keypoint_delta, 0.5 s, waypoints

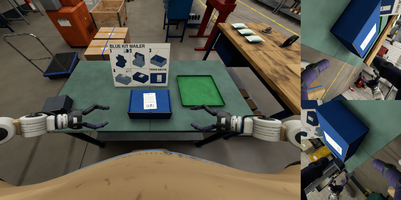R 214 461 204, -73 54 42, 13 71 -69, 70, tips 0 -43 146, 0 43 147. L -223 461 209, 77 51 38, 24 -78 57, 69, tips 0 44 146, 0 -42 147. Base. Head -2 56. Camera 614, 0 83 55, 100 0 0

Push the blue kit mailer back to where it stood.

done
